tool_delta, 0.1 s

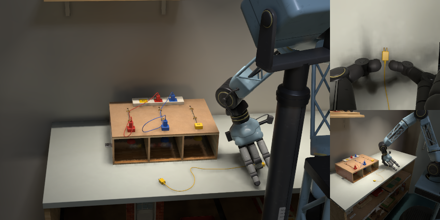R 337 976 1524, 38 92 -6, 9 -10 -99, 14, tips 0 -20 158, 30 125 157, 0 17 160, -30 123 159. Base. Camera 985, 1 45 89, 100 -2 0

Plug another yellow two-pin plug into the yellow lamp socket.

R503501501500500500501t500500500i500500500m500500500r500503497 B500500500
